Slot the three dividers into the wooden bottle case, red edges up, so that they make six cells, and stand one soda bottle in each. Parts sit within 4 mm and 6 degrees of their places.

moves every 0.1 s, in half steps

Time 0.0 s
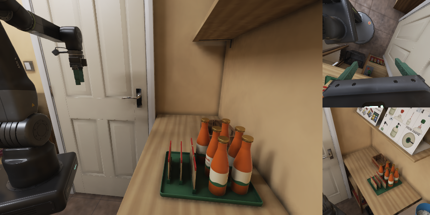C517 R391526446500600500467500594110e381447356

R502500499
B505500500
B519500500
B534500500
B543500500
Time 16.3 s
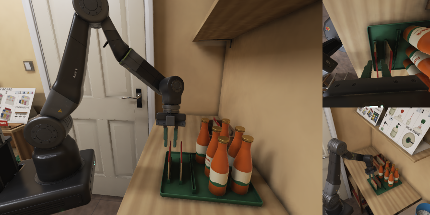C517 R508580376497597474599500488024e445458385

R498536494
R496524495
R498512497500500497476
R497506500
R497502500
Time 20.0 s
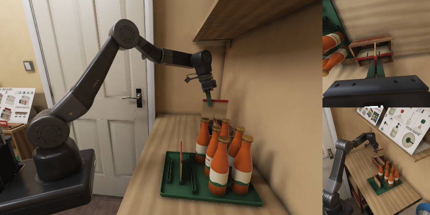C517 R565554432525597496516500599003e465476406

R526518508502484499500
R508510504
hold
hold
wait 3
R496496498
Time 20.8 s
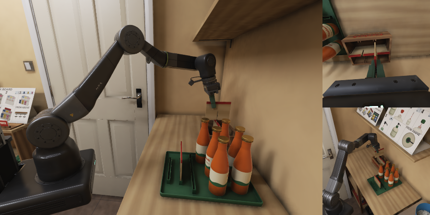C517 R569557434525597499509499600003e468479407

hold
hold
hold
R500506497
R502514496499498498500
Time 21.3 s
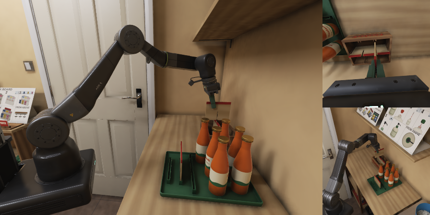C517 R569558433526597498509499600003e468479407

R500522497
R497524500
R497524500
R499526498
R499532498
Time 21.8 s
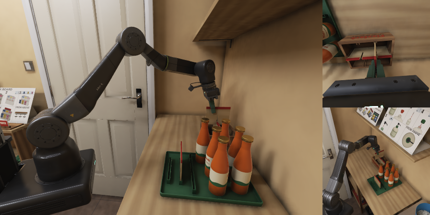C517 R569564433526597498508500600003e469480407

R499540498
R499552498
R497562500
R497562500
R499554498
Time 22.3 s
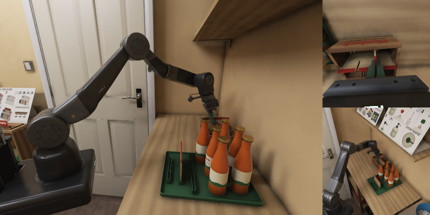C517 R569580433526597498508500600003e472485409

R499536498500500500500
R499524498
R499510498
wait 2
R497500500500500500521
hold
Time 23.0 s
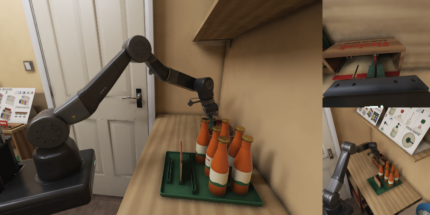C517 R569584433526597498508500600003e474487410

hold
hold
R499498498
hold
R499492498
R499480498500502500500
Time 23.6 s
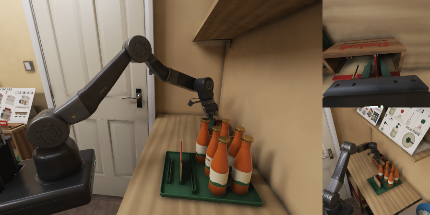C517 R569584433526597498508500600024e474487410

R496462498500512500500
R491442494500524500500
R479436488500532500500
R464446482500536500500
R449464475500538500500
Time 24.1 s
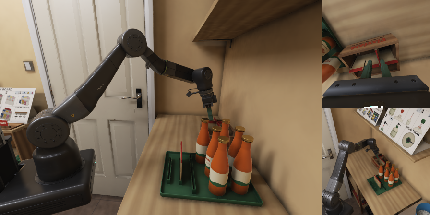C517 R565571431524597493530500595024e468480408

R438480469500538500500
R431492466500538500500
R431496466500538500500
R432498465500538500500
R432498461498538501500
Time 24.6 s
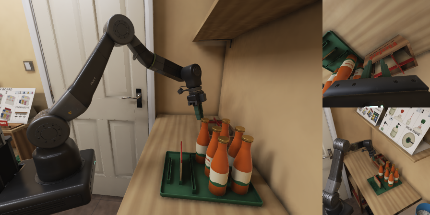C517 R548569423521597485561499579024e458470404

R434496457498538501500
R437496455500538500500
R441496449500538500500
R445496446500538500500
R453496440500538500500
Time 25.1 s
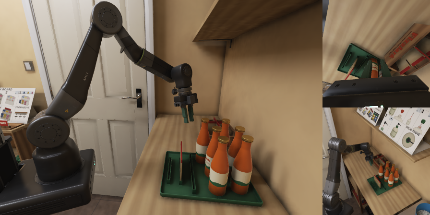C517 R532568410515597478585499553024e449463398

R463498433498538501500
R472498429500538503500
R475498429501536502500
R477498428500536500500
R477500428499538498500
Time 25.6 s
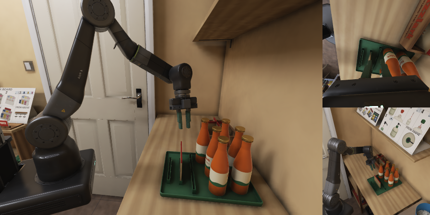C517 R524568392506597475598500521024e446459391

R477506428498538501500
R476510431500538500500
R480514443500532500500
R486516463500522500500
R493514483498514501500
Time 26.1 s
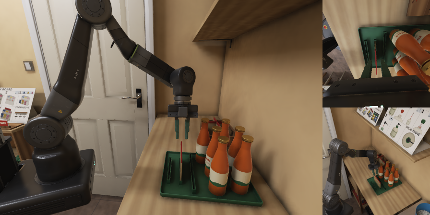C517 R520571376498597474600500492024e447459385

hold
hold
R497498500
hold
R499502498
R498508497
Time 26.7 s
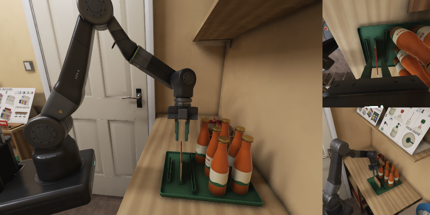C517 R519572375497596474599500488024e448459385

R498520497
R496532495500500497500
R495540494
R495542494
R498538494
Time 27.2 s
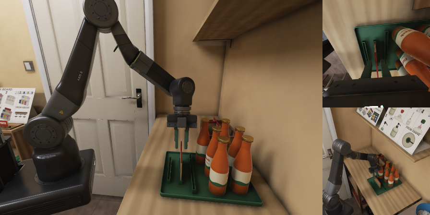C517 R519581374497597474599499488024e453462386

R499526496
R499512498500498500476
R497504500
R497502500500500500500
hold
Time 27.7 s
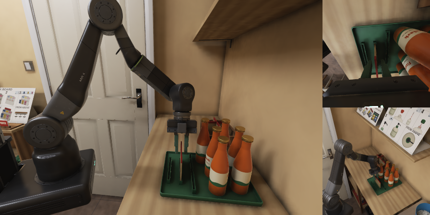C517 R519585373498597474599500489024e455463386

hold
hold
hold
hold
hold
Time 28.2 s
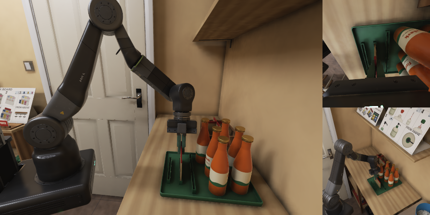C517 R519585373497597474599500489003e455463386

R498486501
R498472501
R497456502
R495448506500496500500
R489452523500486500500
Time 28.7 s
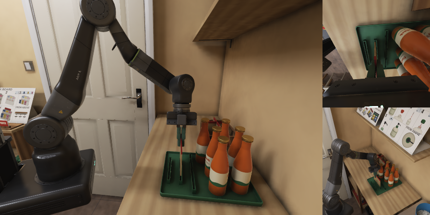C517 R518576375498597474600499491003e450460385

R485462541500476500500
R484466556500468500500
R487464564500464500500
R495464571500462500500
R506466575500462500500
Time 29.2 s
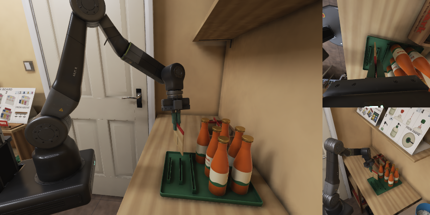C517 R516567391506596474597499522003e440456389

R518470581501464502500
R528474586501464502500
R542476584502462499500
R551476577502462499500
R562474564500462500500
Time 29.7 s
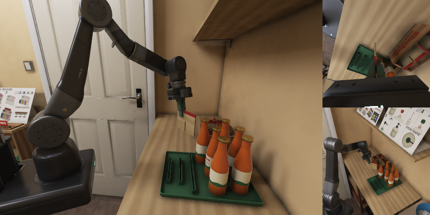C517 R527560413514597478584500554003e442458396

R568478552500462500500
R572480537502462499500
R573482521502464499500
R574484510502464499500
R576486502499462498500
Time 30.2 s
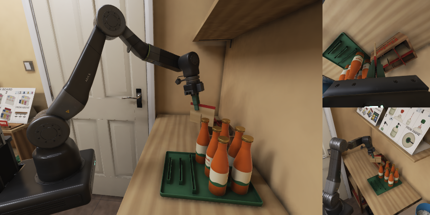C517 R546555420520597485561500579003e452465401

R577488493499462498500
R573490488502462499500
R564494485502466499500
R551496488500468500500
R537500493499466498500
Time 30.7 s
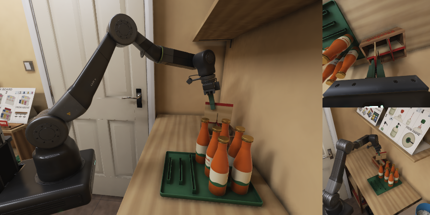C517 R564554418524597492532500595003e462472400

R525506494499464498500
R515512497502466499500
R509514498502472499500
R503508498500484500500
hold
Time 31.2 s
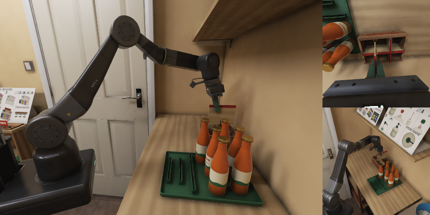C517 R567557417526597498508500600003e465474399

R497498500
hold
R498500501
R500506500
R502514499
R500520500
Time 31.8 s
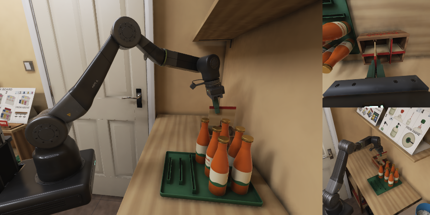C517 R568558417526597498509500600003e466474399

R497522500
R497524500
R499526498
R499532498
R499540498
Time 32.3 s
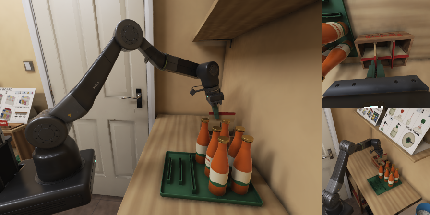C517 R568567417526597498509500600003e468476400

R497552500
R497562500
R497562500
R500554500
R499536498
